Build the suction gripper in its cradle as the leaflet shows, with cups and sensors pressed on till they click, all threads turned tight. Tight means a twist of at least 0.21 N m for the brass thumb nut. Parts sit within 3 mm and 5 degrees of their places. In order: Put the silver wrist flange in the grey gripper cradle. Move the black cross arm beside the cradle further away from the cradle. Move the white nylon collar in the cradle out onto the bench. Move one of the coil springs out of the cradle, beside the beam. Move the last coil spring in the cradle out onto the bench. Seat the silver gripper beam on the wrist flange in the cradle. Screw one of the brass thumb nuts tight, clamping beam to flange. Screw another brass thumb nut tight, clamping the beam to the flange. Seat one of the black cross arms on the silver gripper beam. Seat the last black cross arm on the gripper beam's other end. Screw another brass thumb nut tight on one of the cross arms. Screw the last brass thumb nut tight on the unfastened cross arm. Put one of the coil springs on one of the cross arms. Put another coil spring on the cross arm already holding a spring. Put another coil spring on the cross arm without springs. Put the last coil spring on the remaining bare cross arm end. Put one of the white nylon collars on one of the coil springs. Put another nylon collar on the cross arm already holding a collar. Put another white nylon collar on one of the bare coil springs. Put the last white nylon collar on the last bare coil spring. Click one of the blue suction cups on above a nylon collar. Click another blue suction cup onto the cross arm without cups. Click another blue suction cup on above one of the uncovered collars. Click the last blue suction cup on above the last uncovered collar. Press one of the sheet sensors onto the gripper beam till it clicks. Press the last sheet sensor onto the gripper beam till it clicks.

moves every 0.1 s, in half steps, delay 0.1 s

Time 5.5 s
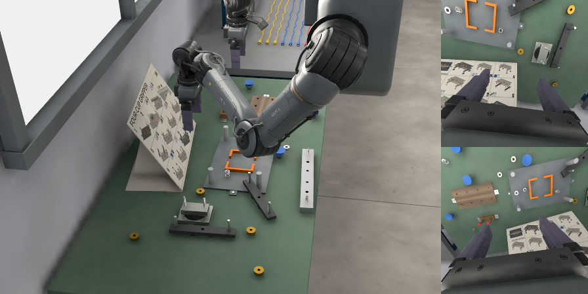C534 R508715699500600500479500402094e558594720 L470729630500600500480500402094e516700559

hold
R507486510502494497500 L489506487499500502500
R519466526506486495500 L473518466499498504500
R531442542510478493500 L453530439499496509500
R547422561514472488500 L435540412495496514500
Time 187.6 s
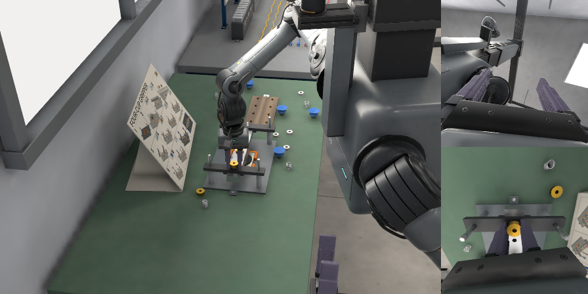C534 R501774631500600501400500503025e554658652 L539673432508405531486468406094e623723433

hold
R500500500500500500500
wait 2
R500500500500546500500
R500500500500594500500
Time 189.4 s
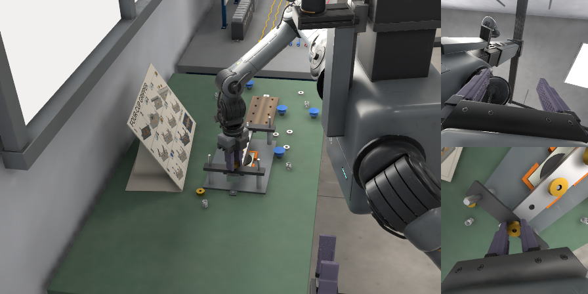C534 R501775631500600500580500560025e554658652 L539673431508405531486468406094e623723433

R498500501500610500500
R500500503500610500500
R500500503500610500500
R500500503500610500500
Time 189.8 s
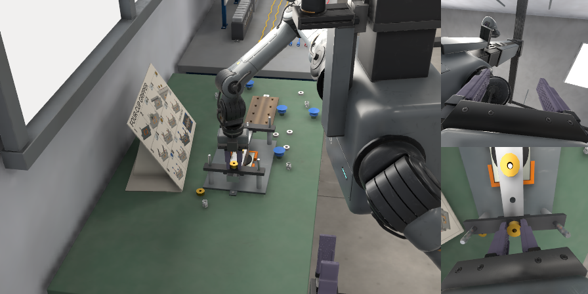C534 R501775631500600500598500480025e554658652 L539673431508405531486468406094e623723433

R500500503500608500500
R500500503500608500500
R501500502500610500500
R501500502500610500500
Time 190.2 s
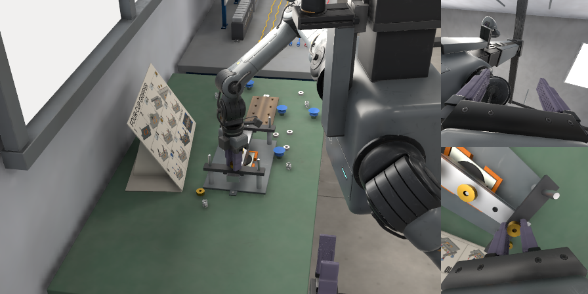C534 R500775631500600500550500414025e554658652 L539673431508405531486468406094e623723433

R501500502500610500500
R501500502500610500500
R500500500500610500500
R500500500500602500510
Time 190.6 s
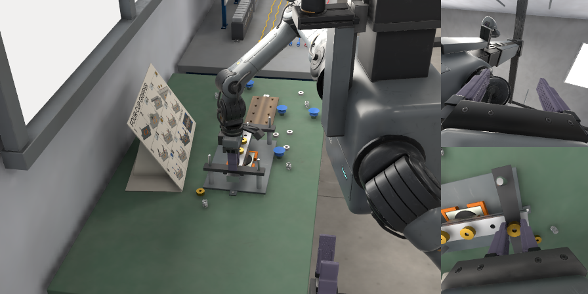C534 R500775631500600500468500405025e554658652 L539673431508405531486468406094e623723433

R500500500500562500509
R500500500500520500500
hold
R500500500500492500500
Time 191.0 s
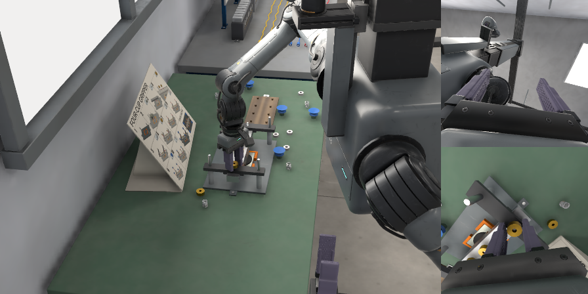C534 R500775631500600500427500431035e554658652 L539673432508405531486468406094e623723433

R500500500500452500500
R500500500500412500500
R500500500500394500500
R500500500500392500500
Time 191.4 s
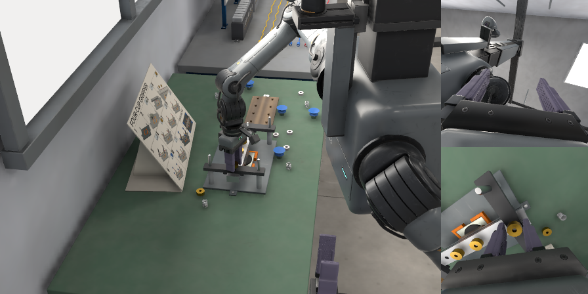C534 R500775631500600500456500410034e554658652 L539673432508405531486468406094e623723433

R500500500500390500500
R500500500500390500500
R500500500500392500500
R500500500500392500500
